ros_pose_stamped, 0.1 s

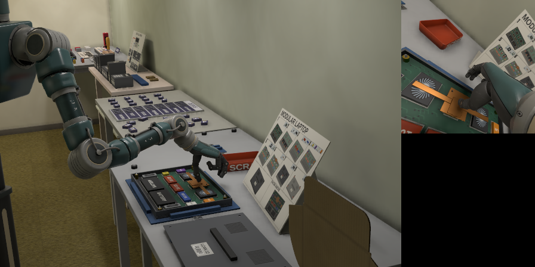R 390 -500 48, 6 -5 -100, 70 -71 7, 60, tips 15 9 124, 24 84 125, 6 85 125, -10 41 66, -21 39 60. Base. Camera -1198 -1247 704, 86 42 -28, 43 -90 -4
pose: {position: {x: 0.3904, y: -0.5000, z: 0.0477}, orientation: {x: 0.925, y: 0.377, z: 0.017, w: 0.033}}
gripper: {position: 0.0602}
thumb: {thumb_x: 0.0153, thumb_y: 0.0091, thumb_z: 0.1242}
index: {index_x: 0.0237, index_y: 0.0841, index_z: 0.1255}
middle: {middle_x: 0.0065, middle_y: 0.0846, middle_z: 0.1252}
ring: {ring_x: -0.0097, ring_y: 0.0407, ring_z: 0.0656}
little: {little_x: -0.0209, little_y: 0.0387, little_z: 0.0597}
base: {forward: 0.0000, left: 0.0000, turn_left: 0.000}

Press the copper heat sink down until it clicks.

pose: {position: {x: 0.3881, y: -0.4971, z: 0.0555}, orientation: {x: 0.925, y: 0.376, z: 0.018, w: 0.043}}
gripper: {position: 0.0583}
thumb: {thumb_x: 0.0156, thumb_y: 0.0109, thumb_z: 0.1245}
index: {index_x: 0.0237, index_y: 0.0843, index_z: 0.1255}
little: {little_x: -0.0206, little_y: 0.0387, little_z: 0.0597}
base: {forward: 0.0001, left: 0.0000, turn_left: 0.000}
